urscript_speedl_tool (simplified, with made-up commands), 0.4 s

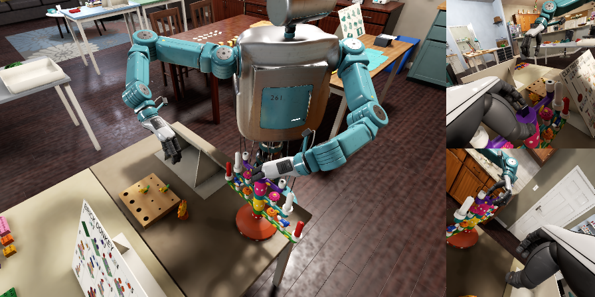R -187 552 581, 10 98 -19, 63 -21 -75, 41, tips 15 19 125, 21 75 125, 4 75 125. L 109 596 532, -27 84 47, 93 10 35, 40, tips 15 -19 124, 22 -73 125, 4 -73 125. Base. Camera 1628, -2 67 74, 100 3 0

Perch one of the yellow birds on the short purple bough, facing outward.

right: speedl(in_tool([-0.085, -0.213, 0.152, 0.37, 0.01, -0.08]), a=5)
right: rq_move(145)
right: set_thumb([0.000, 0.000, 0.000])
right: set_index([0.000, 0.000, 0.000])
right: set_middle([0.000, 0.000, 0.000])
left: speedl(in_tool([0.007, 0.081, -0.170, 0.14, -0.19, -0.14]), a=5)
left: rq_move(98)
left: set_thumb([0.000, 0.019, 0.000])
left: set_index([0.000, -0.022, 0.000])
left: set_middle([0.000, -0.023, 0.000])
set_base([0.000, 0.000, 0.000])
